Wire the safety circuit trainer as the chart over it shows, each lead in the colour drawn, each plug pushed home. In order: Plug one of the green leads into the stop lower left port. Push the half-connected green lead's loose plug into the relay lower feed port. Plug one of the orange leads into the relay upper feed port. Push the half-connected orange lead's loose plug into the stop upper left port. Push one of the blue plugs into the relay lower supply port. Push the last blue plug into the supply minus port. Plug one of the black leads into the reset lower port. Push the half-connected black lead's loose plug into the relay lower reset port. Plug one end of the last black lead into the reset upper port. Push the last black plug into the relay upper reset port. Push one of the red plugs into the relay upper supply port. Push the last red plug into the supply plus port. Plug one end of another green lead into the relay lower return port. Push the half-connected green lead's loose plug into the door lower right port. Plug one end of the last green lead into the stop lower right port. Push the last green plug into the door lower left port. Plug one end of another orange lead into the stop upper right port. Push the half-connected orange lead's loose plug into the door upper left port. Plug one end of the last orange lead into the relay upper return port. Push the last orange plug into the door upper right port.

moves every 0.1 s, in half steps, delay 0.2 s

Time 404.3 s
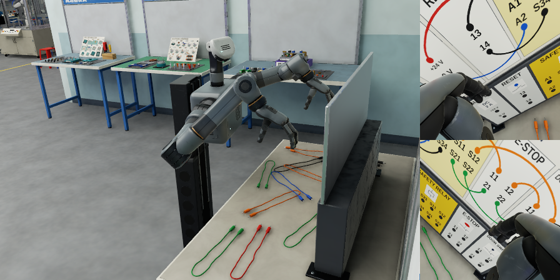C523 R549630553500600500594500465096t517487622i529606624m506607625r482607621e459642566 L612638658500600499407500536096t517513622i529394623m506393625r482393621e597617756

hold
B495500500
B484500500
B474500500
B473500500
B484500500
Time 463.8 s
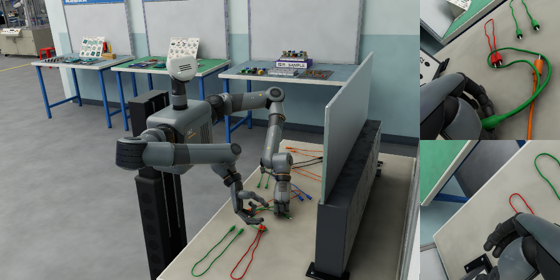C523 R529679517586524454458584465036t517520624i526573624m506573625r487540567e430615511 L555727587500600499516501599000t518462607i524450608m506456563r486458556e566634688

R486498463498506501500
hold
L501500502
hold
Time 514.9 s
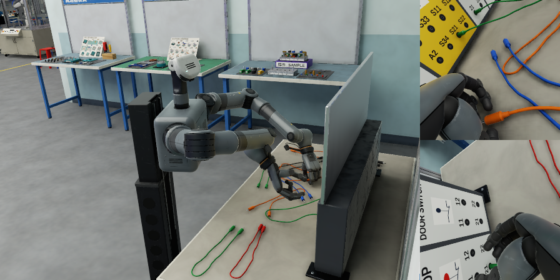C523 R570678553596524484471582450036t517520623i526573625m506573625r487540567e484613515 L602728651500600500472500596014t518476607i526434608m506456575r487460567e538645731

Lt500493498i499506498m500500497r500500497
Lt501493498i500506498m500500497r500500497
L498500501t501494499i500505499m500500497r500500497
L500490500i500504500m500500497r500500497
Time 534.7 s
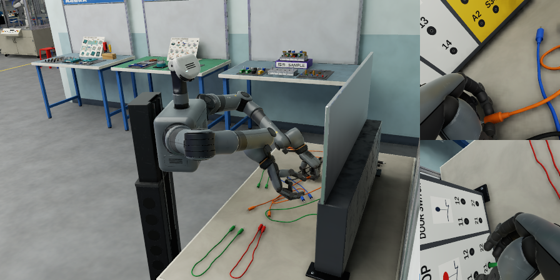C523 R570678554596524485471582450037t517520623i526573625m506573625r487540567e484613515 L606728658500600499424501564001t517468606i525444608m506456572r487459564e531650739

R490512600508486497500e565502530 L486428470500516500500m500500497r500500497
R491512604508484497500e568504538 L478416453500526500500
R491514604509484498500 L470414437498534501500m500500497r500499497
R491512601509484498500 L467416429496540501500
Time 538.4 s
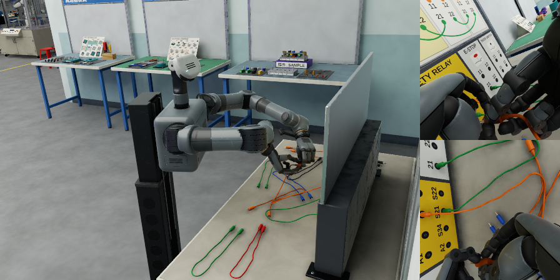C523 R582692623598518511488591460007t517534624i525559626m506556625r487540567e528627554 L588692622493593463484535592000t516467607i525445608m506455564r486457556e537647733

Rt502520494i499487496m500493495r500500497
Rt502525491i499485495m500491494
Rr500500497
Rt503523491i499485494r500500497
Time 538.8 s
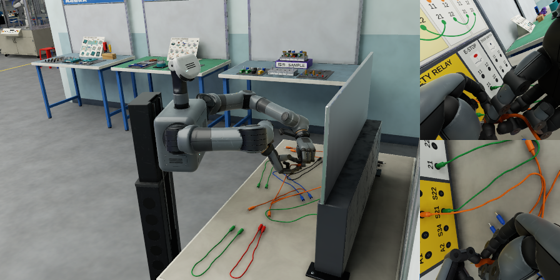C523 R582692623598518511488591460004t517535623i524558625m506553624r487541566e528627554 L588692622493593463484535592000t517467607i525445608m506455564r486457556e537647733

Rt503524491i499484494m500490495r500500497
Rt503524490r500500497
Rt503525489i499483493m500489494r500500497
Rt503526489 Lt502495498i499505498
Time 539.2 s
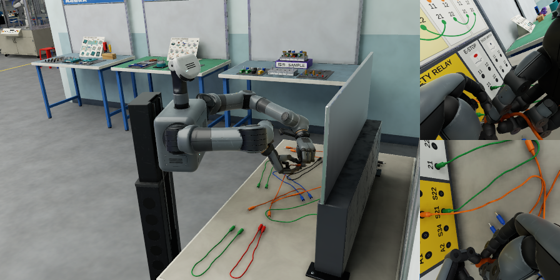C523 R582692623598518511488591460003t516536623i524558625m506553624r487541562e528627554 L588692622493593463484536592000t517467607i525445608m506455564r486457556e537647733

Ri499482493r500501497 Lt500499500i500501500
Rt504526489m500488494 Lt500501500i500499500
Rt504528487i498481492m500488493r500501498 Lt500501500i500498500
Rt504529487i498480492m500488493r500501499 Lt500502500i500498500
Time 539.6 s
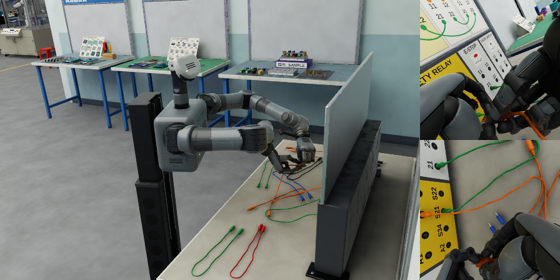C523 R582692623598518511488591460002t516537623i524558626m506552624r487541559e528627554 L588692622493593463484536592001t517468607i525444608m506455564r486457556e537647733

Rm500488493r500501499 Lt500502499i500497500
Rt505529486i498479492 Lt500507499i501490500m500501503r500501503
Rt505530486m500488493 Lt500509501i501487501m500501507r500502506
Rt505531485i498478491m500487492 Lt501506501i501491501m500502507r500503506
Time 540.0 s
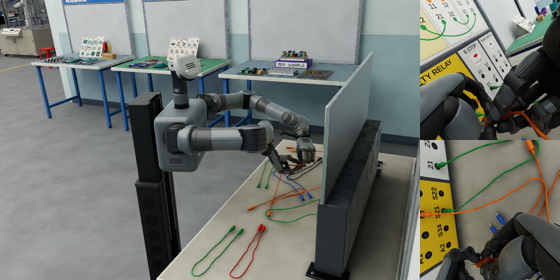C523 R582692623598518511488591460001t516538623i524558626m506551624r486543557e528627554 L588692622493593463484535592005t517470608i525442608m506455564r486457556e537647733

Rm500488493 Lt501501500i500498500m500500506r500502506
Li500501500m500500504r500501505
L503498500t500499500m500499503
L508492504
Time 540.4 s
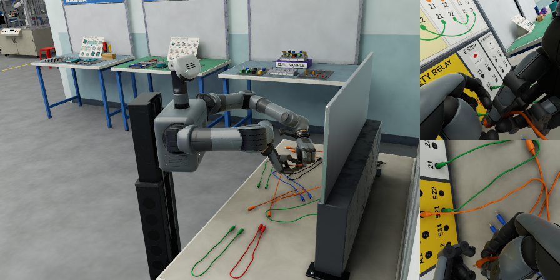C523 R582691623598518511488591460000t516538623i525559626m506549623r486543557e528627554 L588692622493593463484535592017t517478608i526431609m506457571r487459562e537647733

L517480509t500499500m500500501
L521474524503502498500t500498500m500500501
R500500497498502501500 L517474553510506497500e491476515
R502496486497506502500 L508476581515508496500e478466530
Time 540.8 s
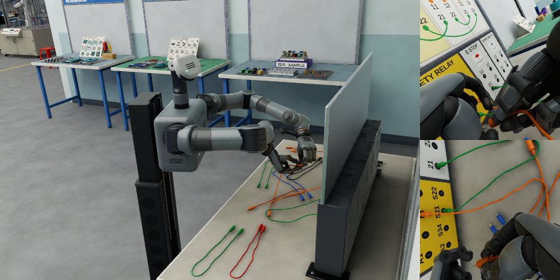C523 R582692623598518511488591460000t516539623i525559626m506549623r486543557e528627554 L590690622493593463484536592016t517477608i526432609m506456574r487460566e537646732

R507488461491514505500 L499478598516510495500e469466538
R513482433483522508500 L493482607519512495500e464468539
R518478414477528510500 L492484609522514495500e465468533
R523478400476532511500 L493486607522514495500e465468530
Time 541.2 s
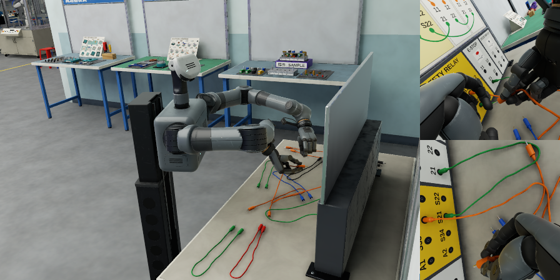C523 R582691620598520507485590458000t516539623i525559626m506549623r486543557e527626553 L592686635494595470489529595014t517475608i526432609m506456575r487460566e533640738

R522480396474534513500 L495486609522512495500
R517486399477532510500 L493486607522512495500
R508502407482524507500 L493486603521512494500
R500518416488514504500 L494488582518510496500
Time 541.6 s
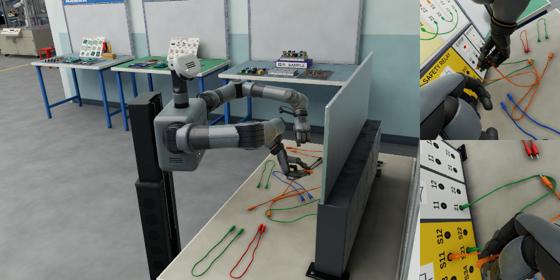C523 R586686598594527480466579449000t516539623i525559626m506548622r486543557e525622549 L591683662497599487500513599014t517475608i526432609m506456575r487460566e525634745

R492528419492508503500 L496494549
R491534421497506502500 L499498521506502501500
R491536421497506502500 L501500507
R491532428496506501500
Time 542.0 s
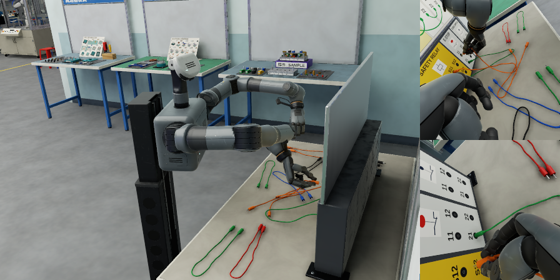C523 R587688581590528467457572446000t516539623i525559626m506548622r486543557e522622543 L590680679500600498506502600014t517475608i526432609m506456575r487460566e519629749

R492524445
R494516464498504501500
hold
R499502496
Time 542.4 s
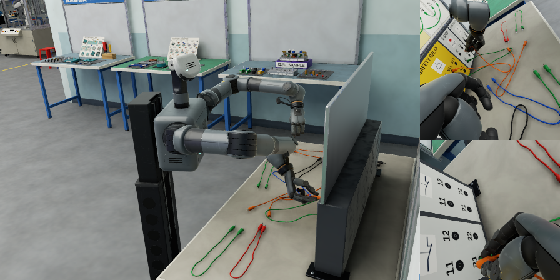C523 R585695564588529462454570446000t516539623i525559626m506548622r486543557e517624535 L590680680500600500507500600014t517475608i526432609m506456575r487460566e519629749

hold
hold
R512500496495502494500
R527500492493504488500
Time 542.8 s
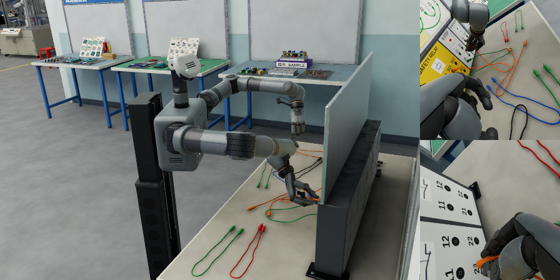C523 R584697561587529461453570446000t516539623i525559626m506548622r486543557e516624534 L590680680500600500507500600014t517475608i526432609m506456575r487460566e519629749

R531502491494506489500
R530500489497504492500
R524500489
R520498487499500498500
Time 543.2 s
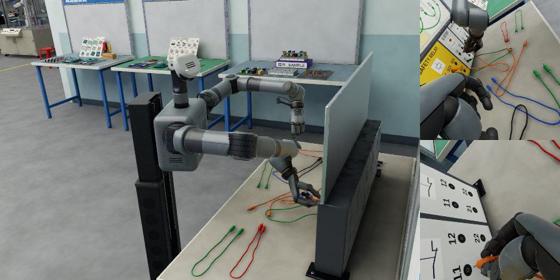C523 R589697559588522457455571445000t516539623i525559626m506548622r486543557e518626537 L590680680500600500507500600014t517475608i526432609m506456575r487460566e519629749

R520498487
R524500486
R526500484
R528500483
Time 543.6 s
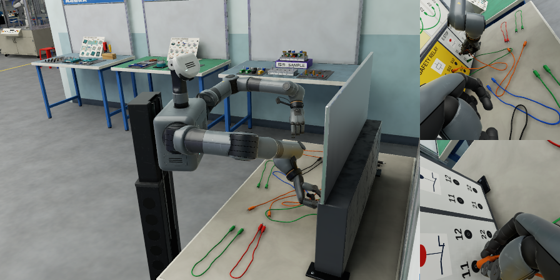C523 R593696557588520457456571444000t515539623i525559626m506548622r486543557e519627538 L589680681500600500507500600014t517475608i526432609m506456575r487460566e519629749

hold
hold
hold
R514500489t506529487i498480492
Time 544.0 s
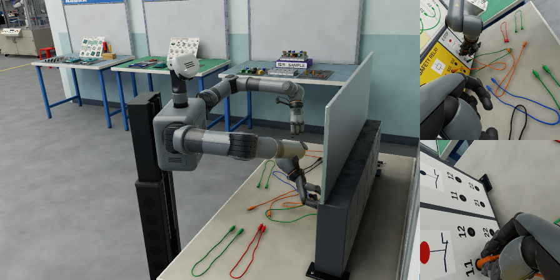C523 R594696557588521457456571444000t515539622i525559626m506548622r486543557e519627538 L589680681500600500507500600014t517475608i526432609m506456575r487460566e519629749

R511500491t504518493i499487495m500498498r500499502e500490503
R506500495t502497500i500502498m500512501r500499505e500490503
R499500498t502482501i501513498m500524503r500498509 L503500498
R491502502t501479501i501513498m500523502r500498508
R476500509i501512499m500519501r500499507
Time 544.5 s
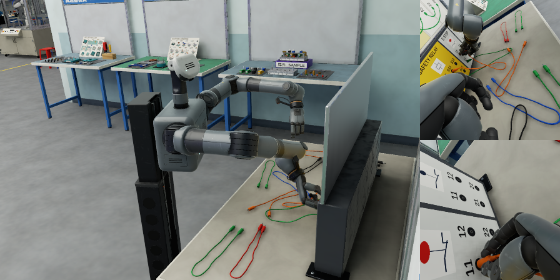C523 R594696557588520457456571444000t516539622i525561626m506551622r487542559e519626538 L589680681500600500507500600014t517475608i526432609m506456575r487460566e519630749

R459496522t500494500i500505500m500506500r500500505
R447492530m500501500r500500502
R438474529502498499500t500501500i500499500r500500499
R436452515507492499500i500499500m500499500
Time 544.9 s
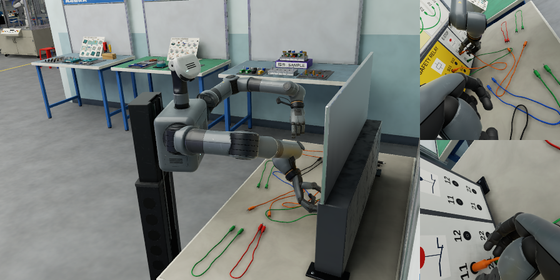C523 R590696559588520457456571444039t517519623i526574624m506575624r487540568e519625538 L590680680500600500507500600014t517475608i526432609m506456575r487460566e519630749

R439434482517480499500
R443428451523470497500r500500499
R452436443522468498500
R465454453517474499500
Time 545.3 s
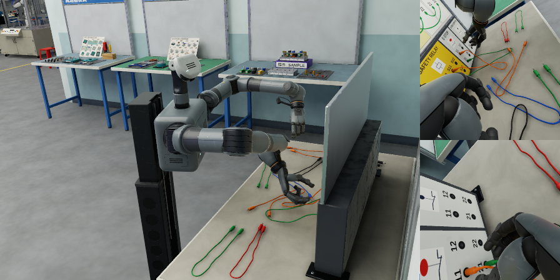C523 R577688562591522465461574446037t517520623i526573624m506574624r487540567e510618530 L590681681500600500507500600014t517475608i526432609m506456575r487460566e519630749

R485476478509486498500 L501500502
R498494497
R504500502500500500500
hold
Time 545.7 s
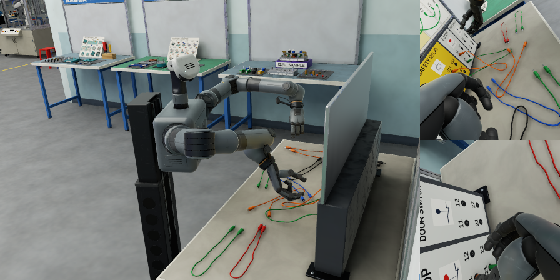C523 R569678553596524485471582450037t517520623i526573624m506574624r487540567e484612515 L589680680500600500507500600014t517475608i526432609m506456575r487460566e519630749

hold
hold
hold
B500500498
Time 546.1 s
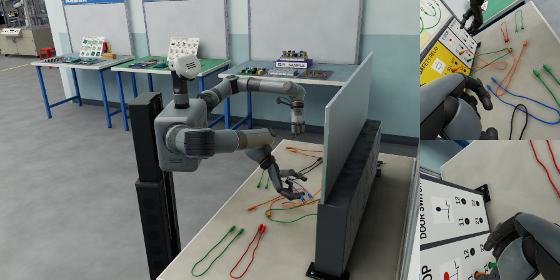C523 R570678554596524485472582450037t517520623i526573624m506574624r487540567e484612515 L590680681500600500507500600014t517475608i526432609m506456575r487460566e519630749

R501500502 B500500494
B500500488
B500500481
B500500474
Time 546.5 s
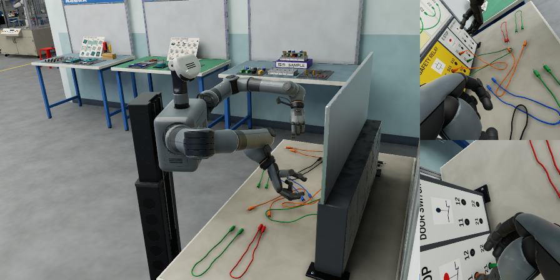C523 R569678553596524484471582450037t517520623i526573624m506574624r487540567e483612515 L590680680500600500507500600014t517475608i526432609m506456575r487460566e519630749

R499500498 L500500497 B500500468
R499500498 L500500497 B500500464
B500500459
R499500498 B500500453
